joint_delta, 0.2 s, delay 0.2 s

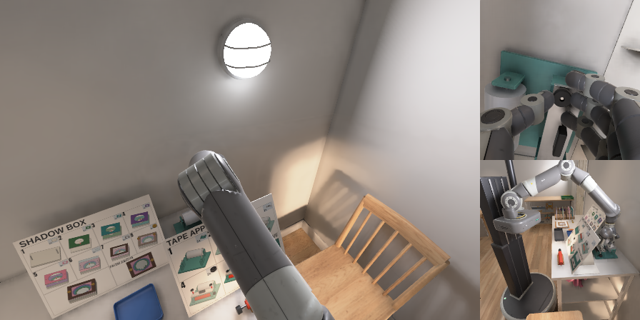R joints -39 60 -28 80 18 57 128, 661 236 95, 0 0 -100, -78 -62 0, 20, tips 0 -20 175, 30 15 176, 0 24 179, -30 13 176. Torso joints 858. Base. Camera 26 156 937, 77 -1 -64, -1 -100 0

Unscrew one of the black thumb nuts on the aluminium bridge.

R575472622505371459077485t500512496i500498499m500489496r500498499 B500500500
